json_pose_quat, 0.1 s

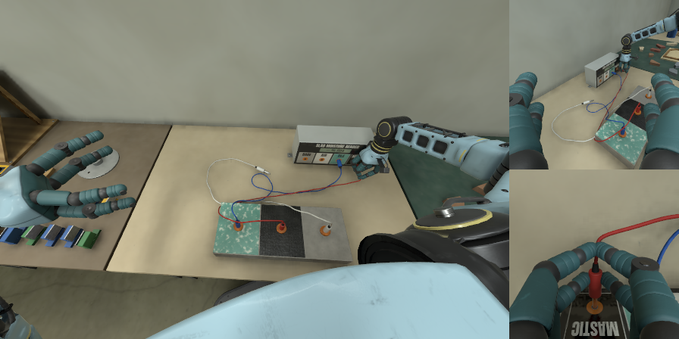R 369 -565 48, -5 3 -100, 38 92 0, 0, tips 19 -3 131, 19 6 132, -19 13 131, -19 -11 131. L 373 140 401, 30 -94 -16, -95 -30 -4, 112, tips 19 66 131, 19 -66 131, -19 -66 131, -19 66 131. Base. Camera 121 -26 650, 55 -20 -81, -34 -94 0
{"right": {"position": [0.369, -0.565, 0.048], "rotation": [0.027, -0.195, -0.980, -0.008], "gripper": 0.000, "thumb": [0.019, -0.003, 0.131], "index": [0.019, 0.006, 0.132], "middle": [-0.019, 0.013, 0.131], "ring": [-0.019, -0.011, 0.131]}, "left": {"position": [0.373, 0.140, 0.401], "rotation": [0.371, 0.605, -0.461, 0.533], "gripper": 0.112, "thumb": [0.019, 0.066, 0.131], "index": [0.019, -0.066, 0.131], "middle": [-0.019, -0.066, 0.131], "ring": [-0.019, 0.066, 0.131]}, "base": [0.000, 0.000, 0.000]}

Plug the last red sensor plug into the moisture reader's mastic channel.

{"right": {"position": [0.373, -0.568, 0.048], "rotation": [0.019, -0.191, -0.981, -0.006], "thumb": [0.019, 0.031, 0.104], "index": [0.019, -0.041, 0.085], "middle": [-0.019, -0.033, 0.090], "ring": [-0.019, 0.035, 0.089]}, "left": {"position": [0.373, 0.139, 0.402]}}
